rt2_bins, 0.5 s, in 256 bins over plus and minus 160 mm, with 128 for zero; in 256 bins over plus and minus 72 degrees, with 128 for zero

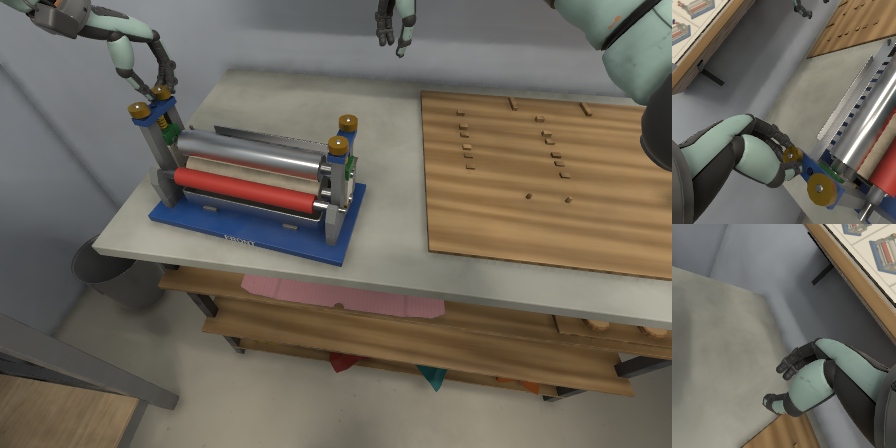R 743 -85 204, 0 0 -100, 92 39 0, 31, tips 13 18 104, 18 61 105, 4 61 105. L 662 260 173, 0 0 -100, -88 48 0, 13, tips 16 -26 104, 20 -55 105, 4 -49 103. Base. Head 0 34. Camera 235 2 400, 62 0 -78, 0 -100 0

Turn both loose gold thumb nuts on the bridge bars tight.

0 128 127 128 128 128 128 158 128 128 128 128 128 128 128 128 128 130 128 129 128 128 41 255 123 140 136 128 121 132 128 123 130 128 128 128 128 128
